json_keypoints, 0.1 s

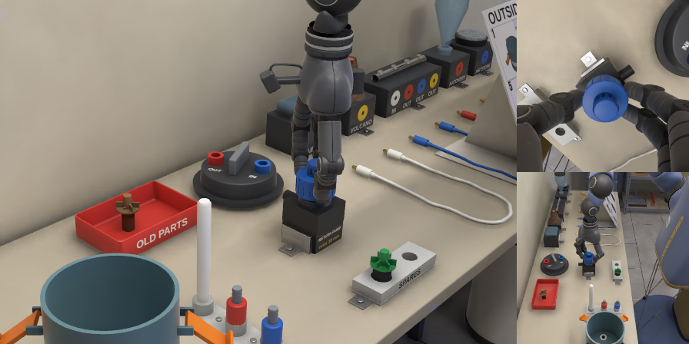R 548 117 101, 0 0 -100, 76 -65 0, 44, tips 0 -33 176, 15 34 178, -15 33 178. Camera -43 921 616, 58 -67 -46, -74 -67 4
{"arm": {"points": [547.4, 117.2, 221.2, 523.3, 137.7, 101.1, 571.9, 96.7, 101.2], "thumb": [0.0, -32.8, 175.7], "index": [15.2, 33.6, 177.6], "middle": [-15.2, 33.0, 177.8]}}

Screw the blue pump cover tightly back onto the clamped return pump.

{"arm": {"points": [547.3, 117.1, 216.2, 529.0, 133.0, 96.1, 566.2, 101.5, 96.2], "thumb": [0.0, -4.7, 165.3], "index": [15.2, 10.8, 171.5], "middle": [-15.2, 9.0, 170.8]}}
